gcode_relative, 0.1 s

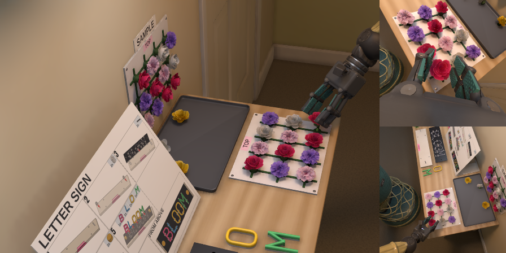R 623 -217 69, 28 64 -72, 91 -41 -1, 47. Base. Camera 110 869 963, 52 -58 -62, -77 -64 -5

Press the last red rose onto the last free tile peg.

G91 G1 X-0.1 Y-0.6 Z-4.9 A-0.5 B0.5 C0.0 S33.8
